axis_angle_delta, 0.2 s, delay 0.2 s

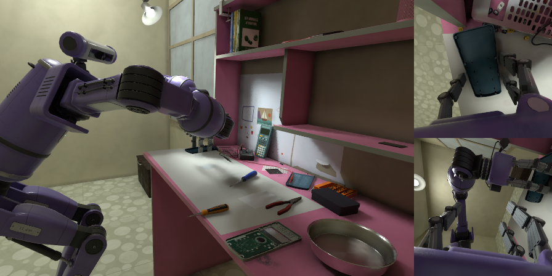R 570 -157 187, 0 100 0, 0 0 -100, 96. L 664 -27 22, 0 0 -100, 17 -99 0, 84. Camera 148 -1121 328, 44 87 -21, 89 -45 2

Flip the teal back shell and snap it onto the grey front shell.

right position: 0.0 0.0 0.0
left position: 0.0 0.0 0.0; gripper: 7.8
